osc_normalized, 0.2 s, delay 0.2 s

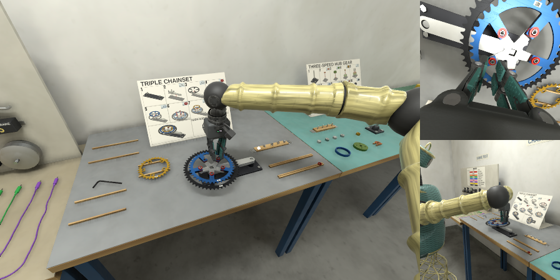R 679 12 928, 0 0 -100, -38 92 0, 19. Base. Camera 137 5 1384, 81 5 -59, 6 -100 0

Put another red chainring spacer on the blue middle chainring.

[0.009, -0.075, 0.095, 0.003, 0.003, 0.000, 0.61, 0.000, 0.000, 0.000]
